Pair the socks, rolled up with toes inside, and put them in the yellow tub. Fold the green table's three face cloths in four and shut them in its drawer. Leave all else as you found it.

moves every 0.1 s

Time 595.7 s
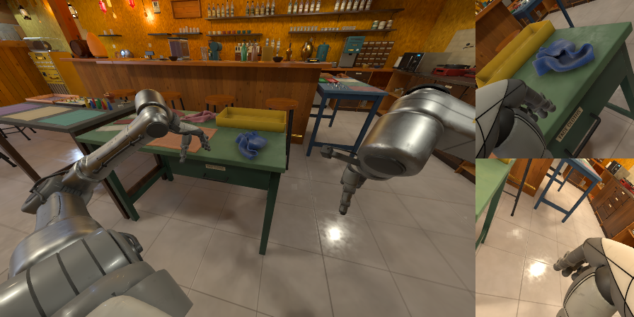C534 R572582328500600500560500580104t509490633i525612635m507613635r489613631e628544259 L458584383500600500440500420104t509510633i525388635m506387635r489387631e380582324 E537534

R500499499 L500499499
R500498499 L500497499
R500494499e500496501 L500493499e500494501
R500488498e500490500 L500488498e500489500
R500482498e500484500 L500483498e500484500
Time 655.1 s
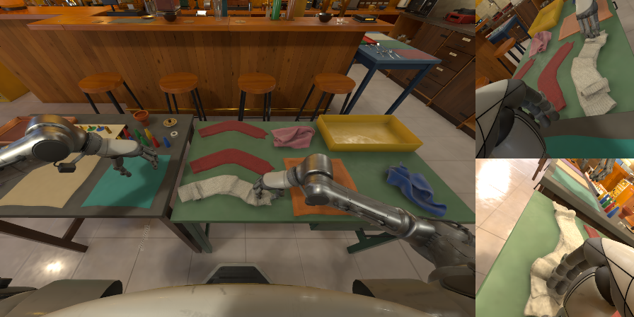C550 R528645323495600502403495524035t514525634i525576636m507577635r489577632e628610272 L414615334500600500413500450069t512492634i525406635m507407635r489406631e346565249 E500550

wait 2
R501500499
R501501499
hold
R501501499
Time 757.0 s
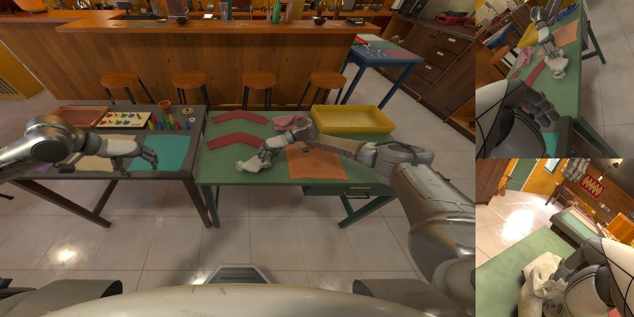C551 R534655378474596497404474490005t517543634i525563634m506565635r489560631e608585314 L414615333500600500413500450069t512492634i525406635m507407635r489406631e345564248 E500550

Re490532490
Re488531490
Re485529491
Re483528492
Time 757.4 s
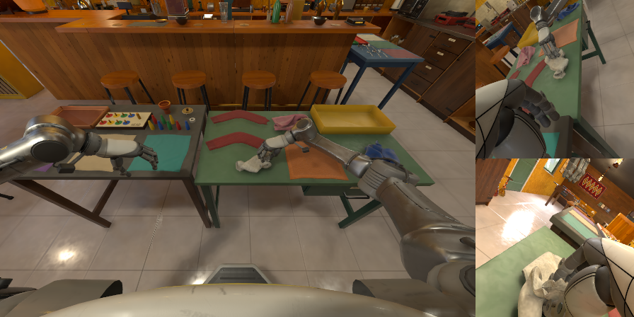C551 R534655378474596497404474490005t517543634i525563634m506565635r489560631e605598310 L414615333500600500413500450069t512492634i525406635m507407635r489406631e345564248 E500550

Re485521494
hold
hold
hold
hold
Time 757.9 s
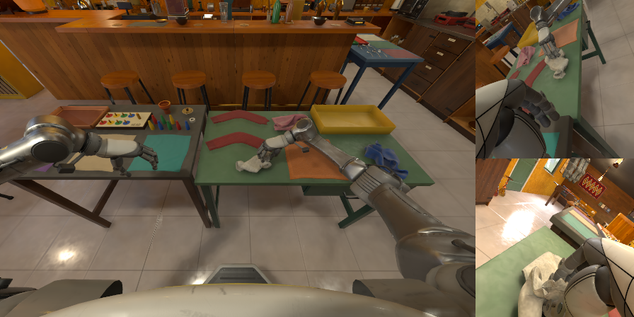C551 R534655378474596497404474490005t517543634i525563634m506565635r489560631e602603308 L414615333500600500413500450069t512492634i525406635m507407635r489406631e345564248 E500550

hold
hold
R501499499
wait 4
R500495499500500502500
R499491499500501504500
R498487499500502507500
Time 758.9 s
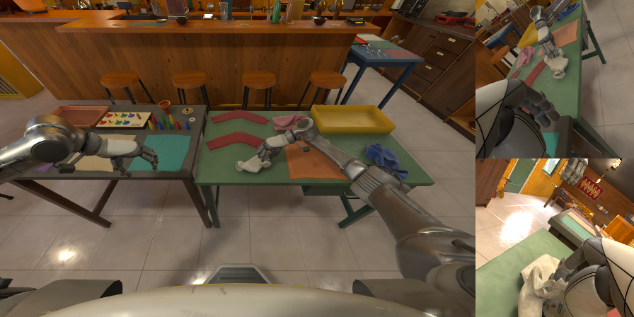C551 R533653378471596497405471491005t517543634i525563634m506565635r489560631e602603307 L414615333500600500413500450069t512492634i525406635m507407635r489406631e345564248 E500550

R498484498500502510500
R497480497499502512500
R496477497499503513500
R495476497499503515500
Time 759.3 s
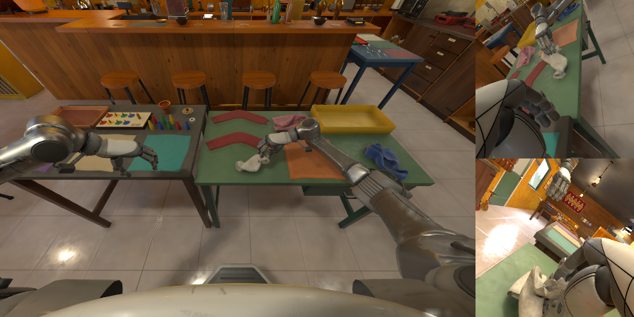C551 R531645378457590498410457494005t517543634i525563634m506565635r489560631e603606304 L414615333500600500413500450069t512492634i525406635m507407635r489406631e345564248 E500550

R495477496499503515500
R495477495500503515500
R496477495500503514500i500497500r500499500
R496477495500505514500
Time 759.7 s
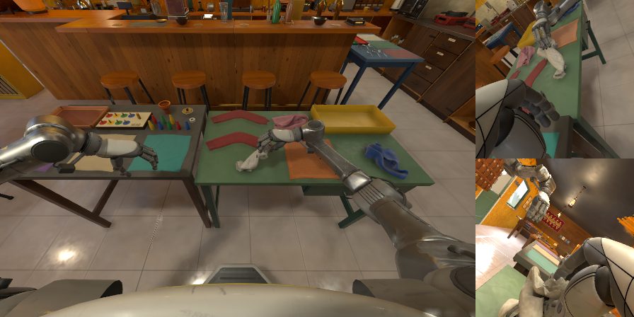C551 R528635376439579500421439498005t517543634i525563635m506565635r489560631e604610300 L414615333500600500413500450069t512492634i525406635m507407635r489406631e345564248 E500550

R496477494501507513500
R495476492502509512500t500505499i499497499m500498500e500519479
R495474490503510511500r500499500e500520476
R495474488503511511500t500505498
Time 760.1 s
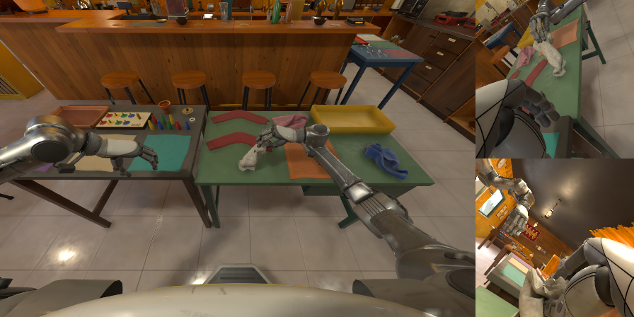C551 R526625374427568509432426505005t517543634i525563635m506565635r489560632e604618291 L414615333500600500413500450069t512492634i525406635m507407635r489406631e345564248 E500550

R495474486503511511500t500505498i500496499m500497499r500498500
R495475485503511511500t500505498
R496476485503511511500t500505498
R496477484503511511500t500506498
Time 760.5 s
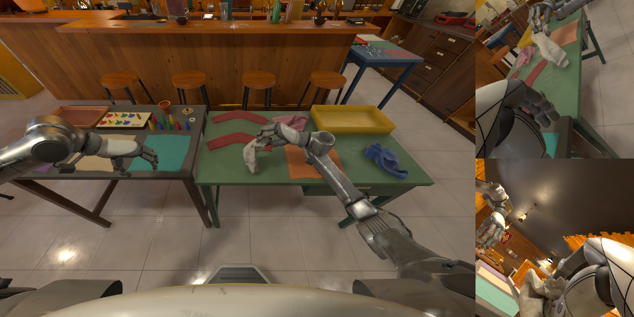C551 R523614370421556524445417512004t517543634i525562635m506565635r489558632e605625280 L414615333500600500413500450069t512492634i525406635m507407635r489406631e345565248 E500550

R495478483503511511500t500506498
R495480483503511511500t500506499
R495482483503511511500t500506499
R496486484503511511500t500506498
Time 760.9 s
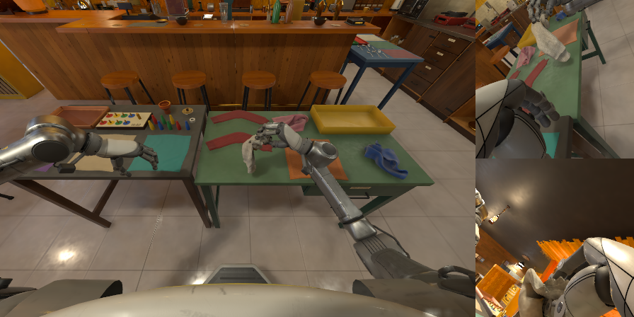C551 R521605364418543539461410516004t517543634i525562635m506565635r489558632e601633267 L414615333500600500413500450069t512492634i525406635m507407635r489406631e345565248 E500550

R496489484503511509500t500506498m500497499
R495491484502513506500t500506498
R495491484501515503500t500506498
R496492484500516501500t500506498
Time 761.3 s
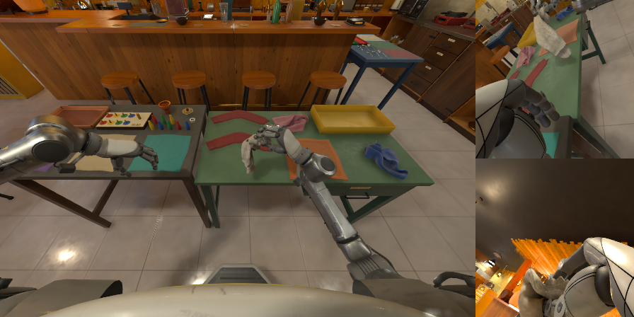C551 R519601359424534555472406520004t517543634i525562635m506564635r489558632e595640255 L414615333500600500413500450069t512492634i525406635m507407635r489406631e345565248 E500550

R496492484500517500500t500506498
R496492484500517500500t500506498
R496492485501516500500t500506498
R496492485501516500500t500506498e538481506
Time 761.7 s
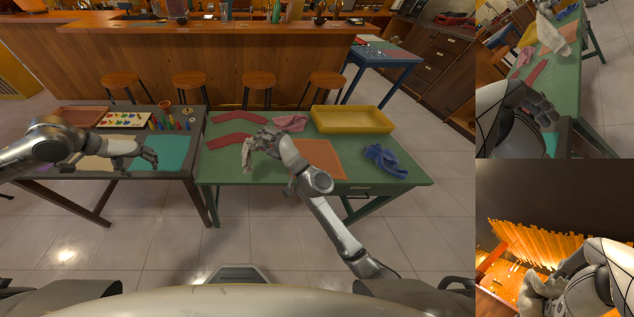C550 R518598353440535572478406526004t517543634i525562635m506564635r489558632e599639248 L414615333500600500413500450069t512492634i525406635m507407635r489406631e345565248 E500550

R496492484501516501500t500506498e549470522
R497494483501516501500t500506498e531478520
R497496484500516500500t500506498e500498508
R495496484500517500500t500506498e480513498
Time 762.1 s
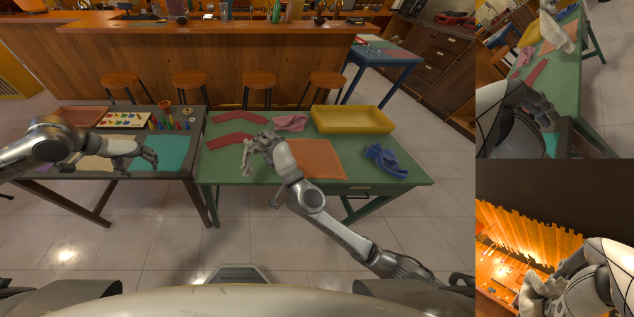C551 R516596347457534584485406530004t517543634i525562635m506564635r489558632e610632253 L414615333500600500413500450069t512492634i525406635m507407635r489406631e345565248 E500550

R494496483500517500500t500506498
R494497483499516500500t500506498
R494499483498515499500t500506498
R492503481493511498500t500506498
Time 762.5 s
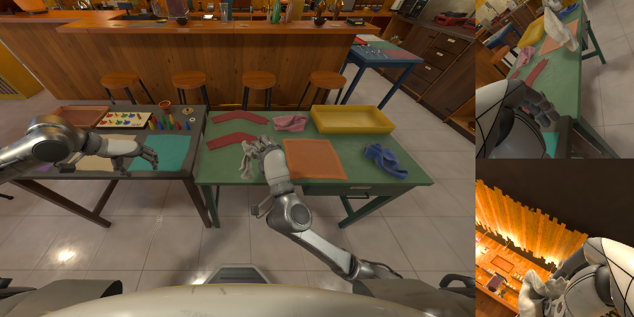C550 R515595341478535591492406534004t517543634i525562635m506564635r489558632e597640249 L414615333500600500413500450069t512492634i525406635m507407635r489406631e346565249 E500550

R489507479488507498500t500506498
R489511480485504498500t500506498e469511493
R490515483485504497500t500506498i499496499e471509495
R494518490487503497500t500506498
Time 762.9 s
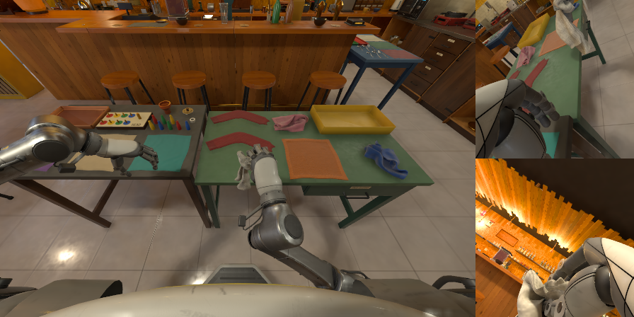C550 R511600333486552584492415552004t517543634i525562635m506564635r489558632e584645245 L414615334500600500413500450069t512492634i525406635m507407635r489406631e346565249 E500550

R497519495489503498500t500506498
R500520499490503499500t500506498
R501521500491503499500t500506498
R501521500492502499500t500507498
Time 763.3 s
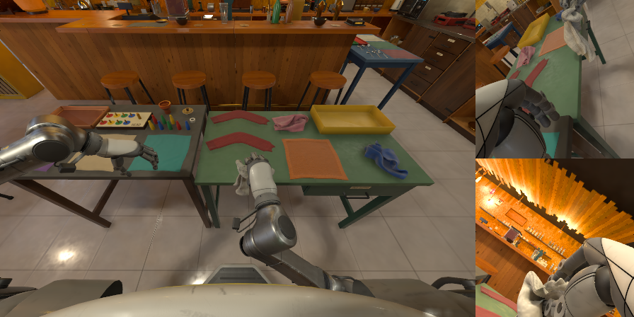C550 R510609332491564576493424564004t517542634i525561635m506564635r489558632e578646242 L414615334500600500413500450069t512492634i525406635m507407635r489406631e346565249 E500550

R501520500494502499500t500507498e497501497
R501515499495502500500t500507498e498500498
R501511499496501500500t500507498
Rt501507498
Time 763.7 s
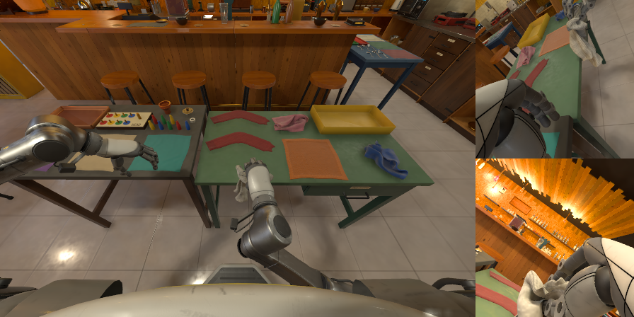C550 R510617332493570571494429570004t517542634i525561635m506564635r489558632e578647240 L414615334500600500413500450069t512492634i525406635m507407635r489406631e346565249 E500550

R501502499t501507498
Rt501507498
Rt501507498
Rt501507498
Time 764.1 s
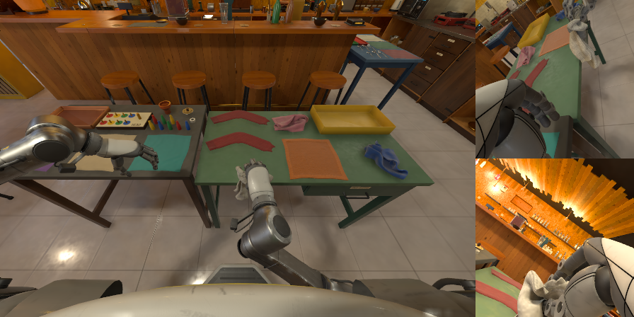C550 R510617332493571570493429570004t517543634i525561635m506564635r489558632e578647240 L414615334500600500413500450069t512492634i525406635m507407635r489406631e346565249 E500550

Rt501507498
Rt501507498
Rt501507498
Rt501507498r500499500
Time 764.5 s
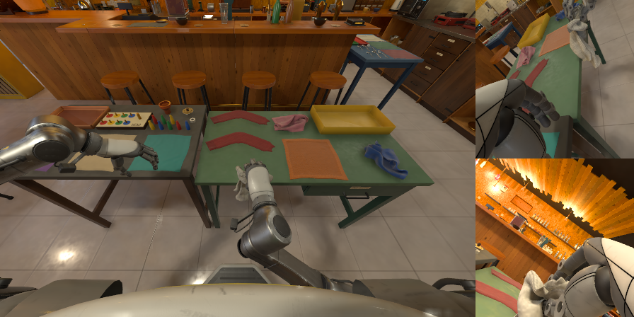C550 R510617332493571570493429570004t517543634i525561635m506564635r489558632e578647240 L414615334500600500413500450069t512492634i525406635m507407635r489406631e346565249 E500550

Rt501507498
Rt501507498
Rt501507498
Rt501507498
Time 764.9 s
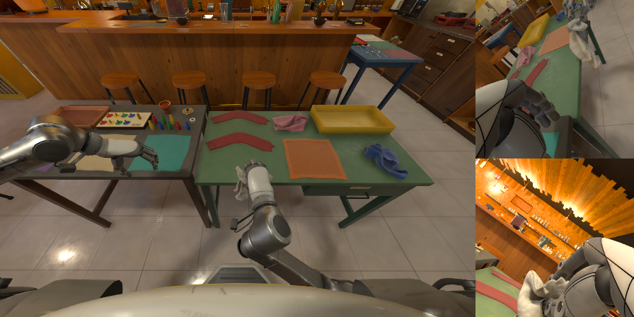C550 R510617332493571570493429570004t517543634i525561635m506564635r489558632e578647240 L414615334500600500413500450069t512492634i525406635m507407635r489406631e346565249 E500550

Rt501507498
Rt501507498
Rt501507498
Rt501507498
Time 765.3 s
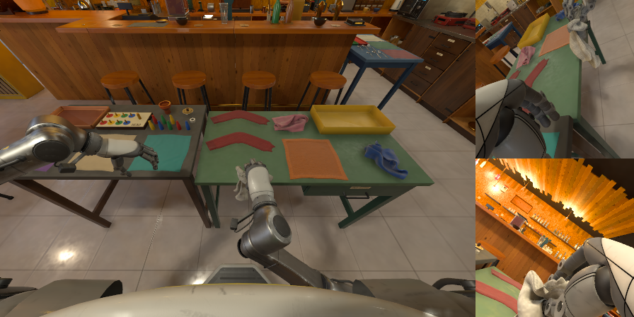C550 R510617332493571570493429570004t517543634i525561635m506564635r489558632e578647240 L414615334500600500413500450069t512492634i525406635m507407635r489406631e346565249 E500550

Rt501507498
Rt501507498i499496499
Rt501507498
Rm500497499
hold
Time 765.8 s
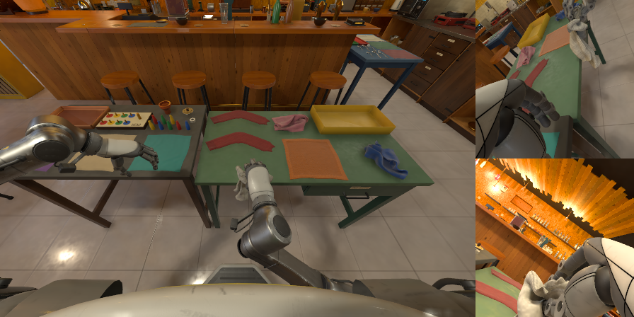C550 R510617332493571570493429570004t517543635i525561636m506563635r489558632e578647240 L414615334500600500413500450069t512492634i525406635m507407635r489406631e346565249 E500550

R501501499
R501504500r500499499
R501508500499501500500
R501512501
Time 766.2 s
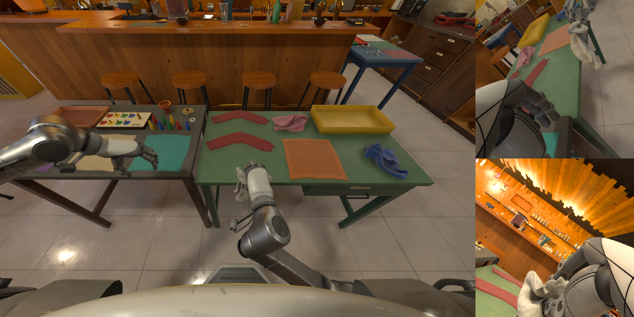C550 R510620332494571570494430571004t517543635i525561636m506563635r489557631e578647239 L414615334500600500413500450069t512492634i525406635m507407635r489406631e346565249 E500550

R501515502499500500500
R502518504
R502519505498500500500e507499500
R501520507
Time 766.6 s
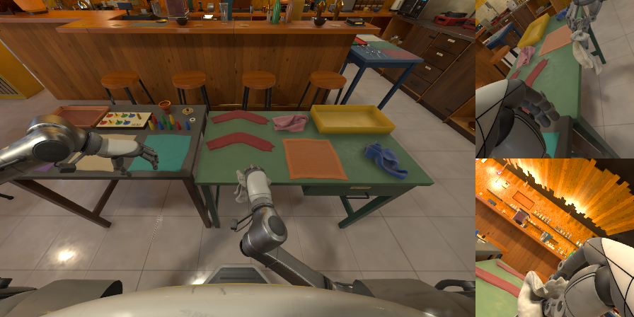C550 R510628335494573568494431572004t517542635i525561636m506563635r489557631e580646238 L414615334500600500413500450069t512492634i525406635m507407635r489406631e346565249 E500550

R501518508498500500500t501508497
R501516508t501508497
R501515509498500500500t501508497
R501514510497500500500t501508498
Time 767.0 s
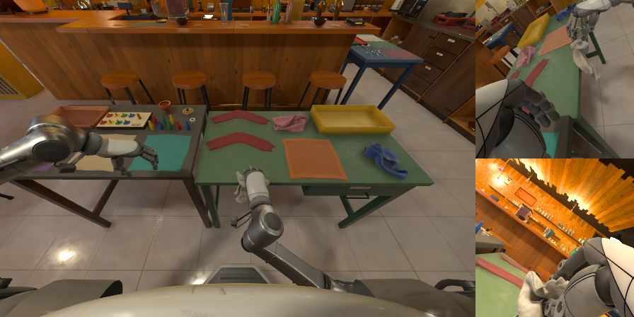C550 R510635339494574566494433574003t517543634i525561636m506563635r489557631e581646238 L414615334500600500413500450069t512492634i525406635m507407635r489406631e346565249 E500550

R501512512497500500500t501508498
R501511514497500499500t501508498e500500514
R501510516496500500500t501508497e499499517
R501510518496500500500t501508497
